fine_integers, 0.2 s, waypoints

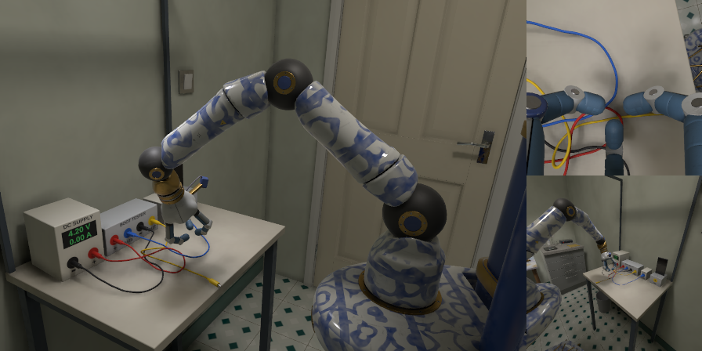R 541 -180 93, -17 -44 -88, -44 83 -33, 20, tips 0 -18 133, 16 9 133, -16 9 133. Base. Camera 288 668 564, 8 -94 -33, -99 -11 5
54099,-18047,9331,5932,-27475,5876,2034,0,-1812,13279,1562,903,13251,-1590,915,13282,0,0,0

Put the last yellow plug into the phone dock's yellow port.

53774,-16790,9154,3674,-27940,3584,2066,0,-1883,13218,1499,824,13215,-1611,983,13288,-9,4,-1
